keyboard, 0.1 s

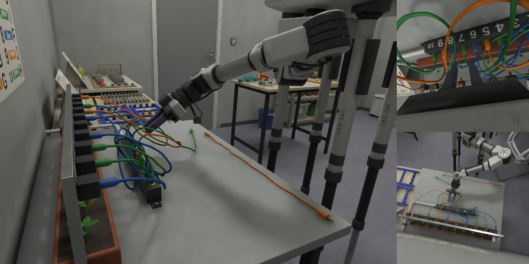R -149 255 755, -74 63 -23, 33 5 -94, 26. Base. Camera 370, 1 33 94, 100 -3 0

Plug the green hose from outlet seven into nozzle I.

> d8 r19 w13 i6 q4 l4
